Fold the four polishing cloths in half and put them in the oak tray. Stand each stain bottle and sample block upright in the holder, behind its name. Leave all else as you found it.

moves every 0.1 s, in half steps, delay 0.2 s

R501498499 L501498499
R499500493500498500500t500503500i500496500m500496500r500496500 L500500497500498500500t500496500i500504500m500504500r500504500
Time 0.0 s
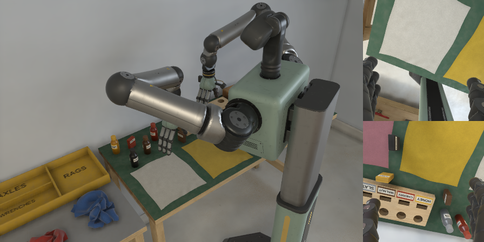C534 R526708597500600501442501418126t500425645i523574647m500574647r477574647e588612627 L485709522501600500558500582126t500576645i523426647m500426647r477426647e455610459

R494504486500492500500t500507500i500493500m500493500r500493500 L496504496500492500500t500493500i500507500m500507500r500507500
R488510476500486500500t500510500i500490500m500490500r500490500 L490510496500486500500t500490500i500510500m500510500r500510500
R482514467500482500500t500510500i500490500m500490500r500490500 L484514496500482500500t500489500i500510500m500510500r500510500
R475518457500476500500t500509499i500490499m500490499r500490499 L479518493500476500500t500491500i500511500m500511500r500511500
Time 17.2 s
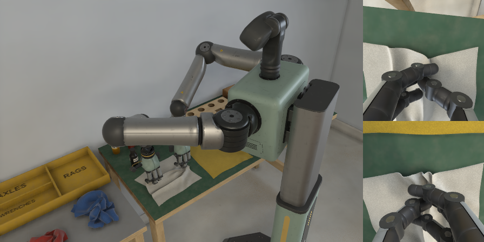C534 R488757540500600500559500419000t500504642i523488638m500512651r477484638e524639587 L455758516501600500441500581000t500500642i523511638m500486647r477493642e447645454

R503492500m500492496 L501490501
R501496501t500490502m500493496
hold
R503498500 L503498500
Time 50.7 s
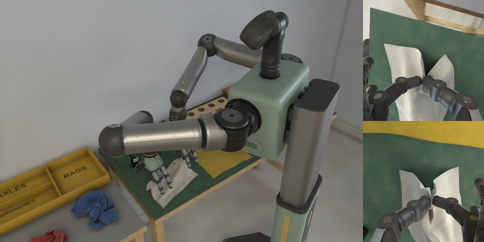C534 R489746542500600499570499428000t500501643i523579645m500519644r477578645e527632590 L460748504501600499430501571000t500507642i523422645m500490641r477422645e448643440

Lm500534478
hold
hold
hold
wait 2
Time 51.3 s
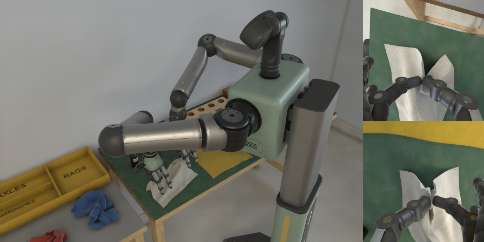C534 R489746542501600500570499428000t500501643i523578645m500519644r477578645e526632590 L460747504501600499430501571000t500507642i523422645m500490641r477422645e448643440

hold
Lm500534478
Lt500473483
hold
hold
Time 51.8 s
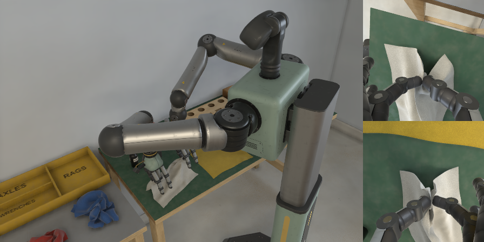C534 R489746542501600500570499428000t500501643i523578645m500519644r477578645e526632590 L460747504501600499430501571000t500507642i523422645m500491641r477422645e448643440

hold
hold
hold
hold
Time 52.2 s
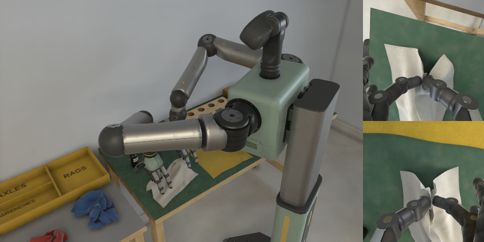C534 R489746542501600500570499428000t500501643i523578645m500519644r477578645e526632590 L460747504501600499430501571000t500507643i523422645m500491641r477422645e448643440

hold
Lm500534478
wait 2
Lt500472482
hold
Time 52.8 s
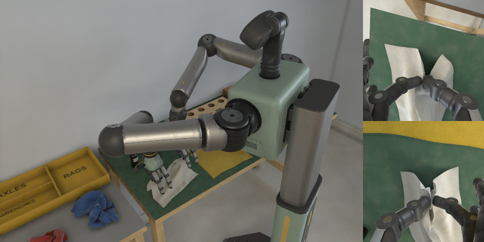C534 R489746542501600500570499428000t500501643i523578645m500519644r477578645e526632590 L460748504501600499430501571000t500507643i523422645m500491641r477422645e448643440

hold
hold
Lm500535478
hold
hold
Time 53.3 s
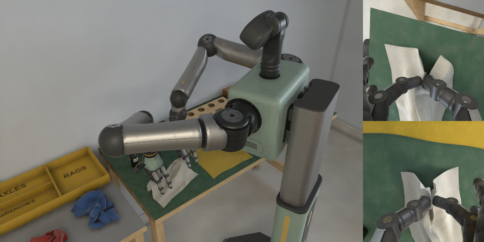C534 R489746542501600500570499428000t500501643i523578645m500519644r477578645e526632590 L460747504501600499430501571000t500507643i523422645m500491641r477422645e448643440

hold
hold
hold
hold
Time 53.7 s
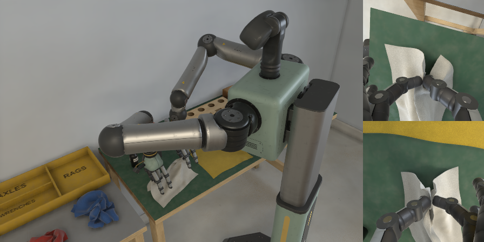C534 R489746542501600500570499428000t500501643i523578645m500519644r477578645e526632590 L460748504501600499430501571000t500508643i523422645m500491641r477422645e448643440

hold
hold
R503492500499498501500 L503492500
R503486500 L503486500
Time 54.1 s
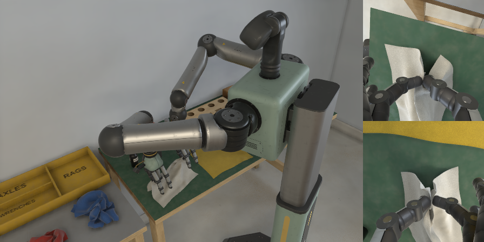C534 R489746542501600500570499428000t500501643i523578645m500519644r477578645e526632590 L460748504501600499430501571000t500508643i523422645m500491641r477422645e448643440

R501478501500498500500 L503476500500498500500
R501470501500496500500 L503468500500496500500
R503460500500496500500e507470499 L504460501500496500500
R503454500500496500500e509464497 L503454500500496500500e504472496
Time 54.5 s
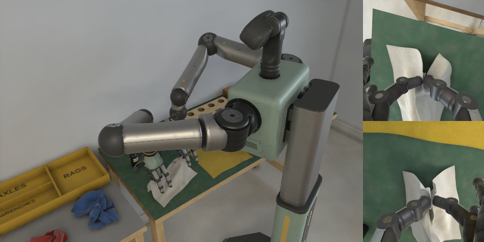C534 R489743542500600499571499429000t500501643i523578645m500519644r477578645e527630590 L460745504501600499429501571000t500508643i523422645m500491641r477422645e448642439

R504450501500494500500 L503448500500494500500e504468496
R503446503500494500500 L503444500501494501500e507460496
R503444500500494500500 L503442500501494501500e510452499
R503446500500494500500 L504444499500494500500e511450500
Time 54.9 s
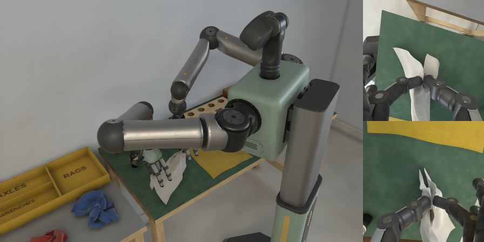C534 R489734542500600499573499432001t500501643i523578645m500519644r477578645e529623591 L460735504501600500427501568000t500508643i523422645m500492641r477422645e449636437

R501448501501494501500 L503446500500494500500e511454500
R501454501500494500500 L504452501e510464502
R503464500500496500500 L503462500500496500500
R501470501500496500500 L501470501
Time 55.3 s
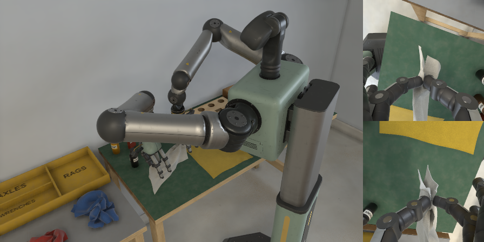C534 R489722542500600500576500435000t500501643i523578645m500519644r477578645e533615591 L460723504500600500424500565000t500508643i523422645m500492641r477422645e451625436

R501480501 L503480500t500471481
R501486501 L503486500
L503492500499498501500
hold
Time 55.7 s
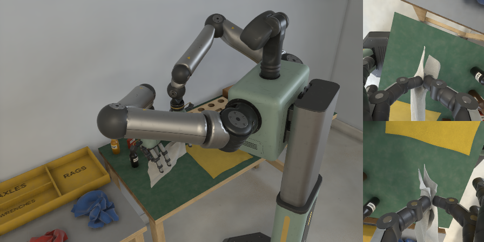C534 R489716542500600499578500438000t500501643i523578645m500519644r477578645e535611591 L460717504500600501423500563000t500508643i523422645m500492641r477422645e452622434

hold
hold
hold
hold
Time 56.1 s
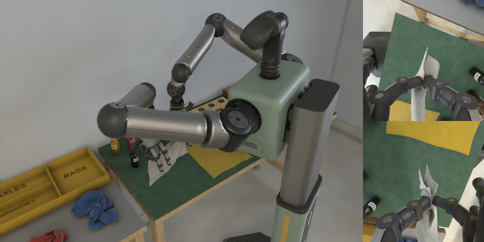C534 R489715542500600500578500437000t500501643i523578645m500519644r477578645e535610591 L460716504499600500422500563000t500508643i523422645m500492641r477422645e453621435

hold
hold
hold
hold
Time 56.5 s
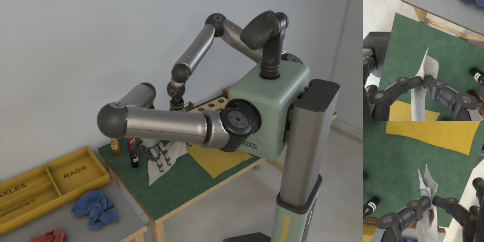C534 R489715542500600500578500437000t500501643i523578645m500519644r477578645e535611591 L460716504499600500422500563000t500508643i523422645m500492641r477422645e452621435

hold
hold
hold
hold
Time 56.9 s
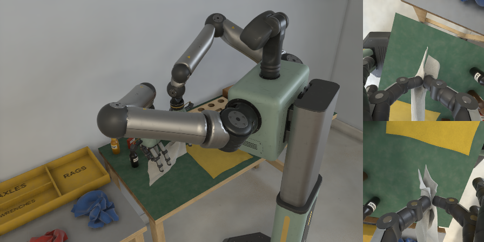C534 R489715542500600500578500437000t500501643i523578645m500519644r477578645e535611591 L460716504499600500422500563000t500508643i523422645m500492641r477422645e452621435

hold
hold
hold
R508494506500498500500 L507494507e501490510
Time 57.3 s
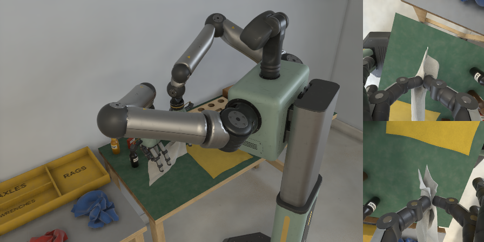C534 R489715542500600500578500437000t500501643i523578645m500519644r477578645e535611591 L460716504499600500422500563000t500508643i523422645m500492641r477422645e452621435

R513490513 L513490513500498500500e503482517
R517486523501496501500 L521486521500496500500e504474527
R524484530 L529482527500496500500e504474533
R529480538500494500500 L534478534500496500500e502478540
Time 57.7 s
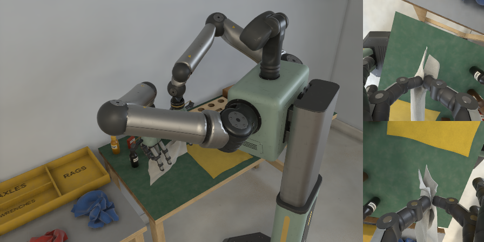C534 R489714543500600500579500438000t500501643i523578645m500519644r477578645e536610592 L461715505499600500422500562000t500508643i523422645m500492641r477422645e453619436

R533476546500492500500 L539476543501494499500
R535476553500492500500 L543476547500492500500
R538478558500492500500 L545478551500492500500
R539482560500494500500 L548482554499492499500
